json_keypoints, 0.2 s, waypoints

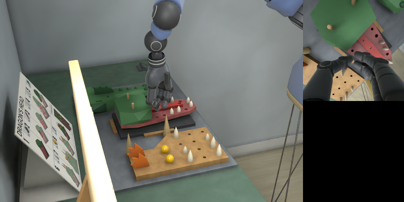R 702 -91 124, -4 -12 -99, -68 -73 12, 1, tips 0 -13 176, 15 11 178, -15 11 177. Base. Camera 870 1090 809, -10 -87 -49, -99 13 -3
{"arm": {"points": [707.2, -76.9, 243.5, 709.4, -83.7, 123.2, 695.1, -99.1, 125.7], "thumb": [0.0, -12.8, 176.1], "index": [15.2, 10.7, 177.8], "middle": [-15.2, 11.1, 177.4]}, "base": [0.0, 0.0, 0.000]}

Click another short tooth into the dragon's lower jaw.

{"arm": {"points": [684.7, -59.2, 255.3, 693.7, -58.9, 133.9, 665.6, -89.0, 138.8], "thumb": [0.0, -22.5, 176.7], "index": [15.2, 22.0, 178.6], "middle": [-15.2, 21.3, 178.2]}, "base": [0.2, 0.0, 0.000]}
